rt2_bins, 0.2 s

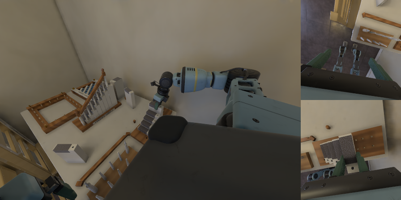R 381 -520 161, 20 2 -98, -1 -100 -2, 31. L 320 47 302, 0 0 -100, 2 -100 0, 110. Base. Head -57 38. Camera 146 -72 607, 43 -66 -62, -84 -55 0

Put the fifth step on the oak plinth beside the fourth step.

0 128 129 127 128 128 128 255 128 128 128 128 128 128 0 128 128 128 128 128
